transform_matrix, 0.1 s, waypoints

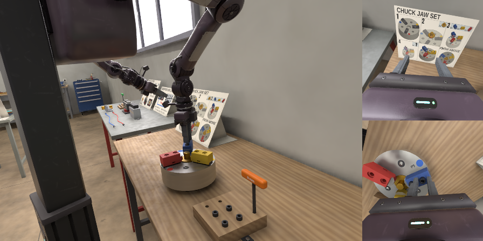R 383 24 922, -1 0 -100, 92 39 -1, 22. L 540 374 1060, 81 -15 -57, -18 -98 0, 70. Base. Camera -198 -628 1232, 63 73 -26, 74 -67 -10
right matrix: -0.389 0.921 -0.005 0.383 0.921 0.389 -0.001 0.024 0.001 -0.005 -1.000 0.922; gripper: 0.022
left matrix: 0.561 -0.177 0.808 0.540 -0.102 -0.984 -0.145 0.374 0.821 -0.001 -0.570 1.060; gripper: 0.070
base: 0.000 0.000 0.000

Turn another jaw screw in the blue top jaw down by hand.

right matrix: -0.421 0.907 -0.006 0.383 0.907 0.421 0.000 0.024 0.003 -0.006 -1.000 0.921; gripper: 0.008
left matrix: 0.569 -0.169 0.805 0.541 -0.100 -0.986 -0.137 0.374 0.816 -0.003 -0.578 1.060
base: 0.000 0.000 0.001
